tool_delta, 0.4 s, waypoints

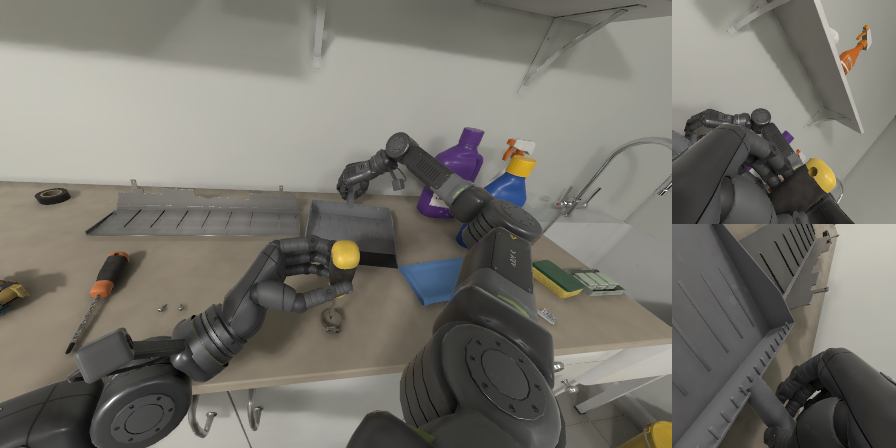R 86 350 666, -4 91 42, -100 0 -8, 15, tips 16 30 125, 22 61 125, 4 60 125, -12 59 122, -28 58 109. L 27 207 200, 99 -10 10, 13 35 -93, 25, tips 16 -22 124, 22 -63 126, 4 -61 125, -13 -56 122, -27 -56 108. Camera 1300, 6 57 82, 99 -11 0

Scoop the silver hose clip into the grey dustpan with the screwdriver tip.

R500500500500500500485t503544478i498480492m500486493r501490495l500501500 L501501500500500500485t502456481i497528488m501513494r501508497l500500500
